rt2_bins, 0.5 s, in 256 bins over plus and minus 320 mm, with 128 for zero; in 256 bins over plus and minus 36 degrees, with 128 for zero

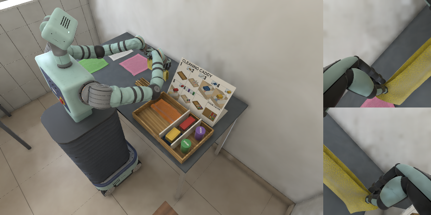R 638 -91 950, 0 0 -100, 100 0 0, 2, tips 13 22 104, 18 37 104, 4 36 104. L 638 84 952, 0 0 -100, -100 0 0, 3, tips 13 -26 105, 18 -41 105, 3 -42 106. Base. Camera -145 -848 1858, 43 45 -78, 72 -69 0

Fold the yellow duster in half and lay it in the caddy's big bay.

0 106 128 133 128 128 128 255 128 128 128 128 128 128 128 128 128 106 128 133 128 128 128 255 128 128 128 128 128 128 128 128 128 128 128 128
